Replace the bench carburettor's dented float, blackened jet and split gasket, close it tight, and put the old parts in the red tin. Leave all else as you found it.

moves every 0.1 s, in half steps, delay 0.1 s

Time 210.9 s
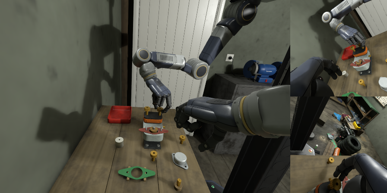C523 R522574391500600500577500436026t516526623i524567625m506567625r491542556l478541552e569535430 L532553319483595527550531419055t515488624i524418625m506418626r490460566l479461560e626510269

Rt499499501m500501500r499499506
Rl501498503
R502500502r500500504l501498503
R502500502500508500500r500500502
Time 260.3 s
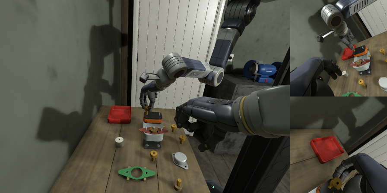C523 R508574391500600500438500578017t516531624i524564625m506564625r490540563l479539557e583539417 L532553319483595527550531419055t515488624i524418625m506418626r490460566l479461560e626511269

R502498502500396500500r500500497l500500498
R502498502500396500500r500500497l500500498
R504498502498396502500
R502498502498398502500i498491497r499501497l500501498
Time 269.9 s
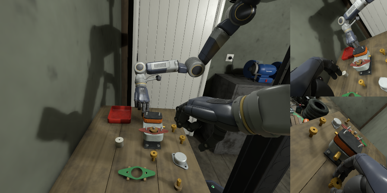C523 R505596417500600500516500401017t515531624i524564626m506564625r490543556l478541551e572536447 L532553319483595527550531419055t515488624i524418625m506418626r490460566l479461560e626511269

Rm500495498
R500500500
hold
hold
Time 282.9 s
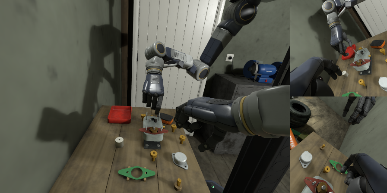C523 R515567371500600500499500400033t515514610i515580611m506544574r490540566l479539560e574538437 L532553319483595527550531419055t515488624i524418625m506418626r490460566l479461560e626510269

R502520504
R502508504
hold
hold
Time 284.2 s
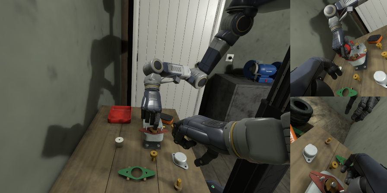C523 R515584371500600500500500400033t515513610i515580611m506544575r490541566l478539560e574550437 L532565319483595527550531419055t515488624i524418625m506418626r490460566l479461560e626523269

hold
hold
hold
R502514504
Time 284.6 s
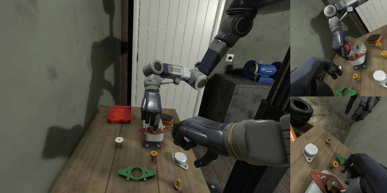C523 R515584371500600500500500400033t515513610i515580611m506544575r490541566l478539560e574551437 L532565319483595527550531419055t515488624i524418625m506418626r490460566l479461560e626523269

R502526504
R502530504
R502528502t501504497i501496497
R502520502i501495497
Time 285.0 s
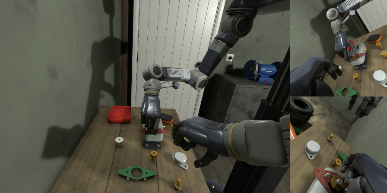C523 R515589371500600500500500400033t515514610i515580611m506544575r490541566l478539560e575551437 L532565319483595527550531419055t515488624i524418625m506418626r490460566l479461560e626523269

R502510502t501504497
Rt500503498i500497499
Rt500501499i501497499m500500499
Rt500504499i501494498m500500497r500500497l501500498
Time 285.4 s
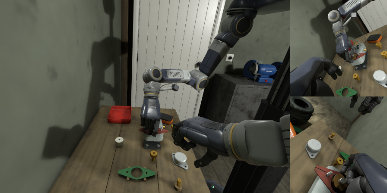C523 R515591371500600500500500400027t516517607i516576608m506544575r490541566l478539560e576551437 L532565319483595527550531419055t515488624i524418625m506418626r490460566l479461560e626523269

Ri501494499
Rm500500497r500500497l501500497
Rm500500497r500500497l501500497
hold
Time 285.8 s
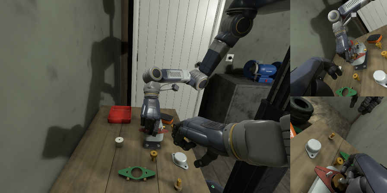C523 R515591371500600500500500400027t516517607i516576608m506544571r490541563l479539557e576551437 L532565319483595527550531419055t515488624i524418625m506418626r490460566l479461560e626523269

Rm500500497r500500497l500500498
R502500504
Rm500500497r500500497l500501498
hold
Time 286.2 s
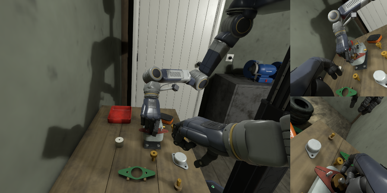C523 R515591371500600500500500400027t516517607i516576608m506544568r490540560l479539555e576551437 L532565319483595527550531419055t515488624i524418625m506418626r490460566l479461560e626523269

Rm500500497r500501498
Rm500501498l500501499
hold
R502498504r499501499l500501499
R502490504
R502484502
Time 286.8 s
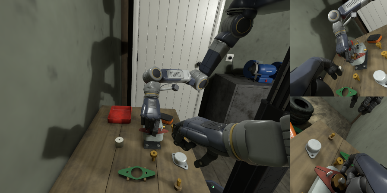C523 R515591371500600500500500400027t516518607i516576608m506545565r490541558l479541552e576551437 L532565319483595527550531419055t515488624i524418625m506418626r490460566l479461560e626523269

R502480502
R502480502
R502480502
R502478502
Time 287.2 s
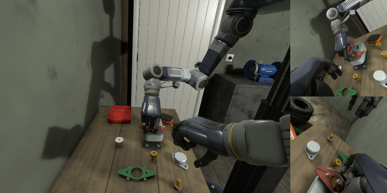C523 R515588371500600500500500400027t516518607i516576608m506545565r490542557l478541552e575551437 L532565319483595527550531419055t515488624i524418625m506418626r490460566l479461560e626523269

R502478502
R502482502
hold
hold
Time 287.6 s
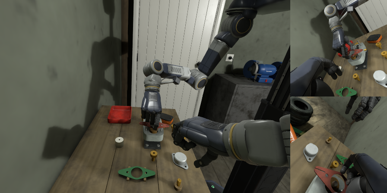C523 R515584371500600500500500400027t516518607i516576608m506545565r490542557l478541552e575551437 L532565319483595527550531419055t515488624i524418625m506418626r490460566l479461560e626523269

hold
R499478508498502500500
R491458517498506500500
R475460536500514500500
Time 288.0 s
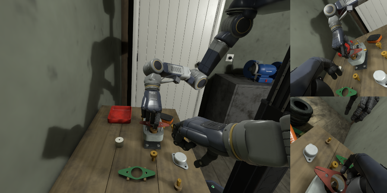C523 R515582372500600499500499400027t516518607i516576608m506545565r490542557l478541552e574551437 L532565319483595527550531419055t515488624i524418625m506418626r490460566l479461560e626523269

R459474560500522500500
R442486579500530500500
R433492590500536500500
R429494594500536500500
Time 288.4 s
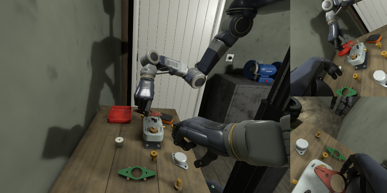C523 R506576383500600499484499401027t516518607i516576608m506545565r490542557l478541552e572549439 L532565319483595527550531419055t515488624i524418625m506418626r490460566l479461560e626523269

R429496594502536500500
R429496594502536500500
R431496594500536502500
R431500592500536502500
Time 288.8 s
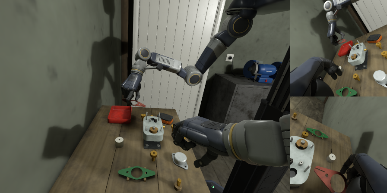C523 R490575403500600500457500410027t516518607i516576608m506545565r490542557l478541552e569547444 L532565319483595527550531419055t515488624i524418625m506418626r490460566l479461560e626523269

R435508588500536500500
R450532570502528500500
R466558549502518502500
R482582526500510502500
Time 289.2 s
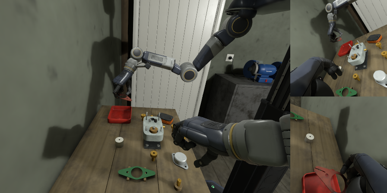C523 R475578421501600499436500423027t516518607i516576608m506545565r490542557l478541552e564543447 L532565319483595527550531419055t515488624i524418625m506418626r490460566l479461560e626523269

R497590508
R504574500
R504548500
R502524500
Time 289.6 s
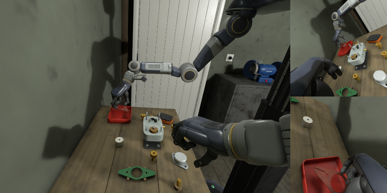C523 R473595425500600499433500426027t516518607i516576608m506545565r490542557l478541552e565544446 L532565319483595527550531419055t515488624i524418625m506418626r490460566l479461560e626523269

hold
hold
hold
hold
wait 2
